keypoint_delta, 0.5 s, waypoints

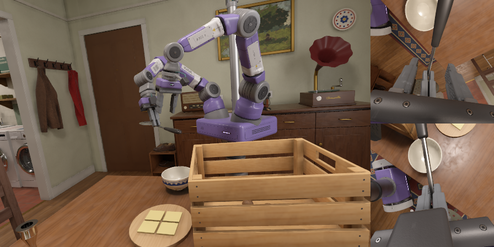R -146 134 844, 20 93 -31, -85 0 -53, 8. L -86 69 770, -25 96 15, -84 -14 -53, 50. Camera 418, -2 17 99, 100 9 0

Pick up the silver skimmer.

R500500500493500495507499504 L487545507508500506494498496
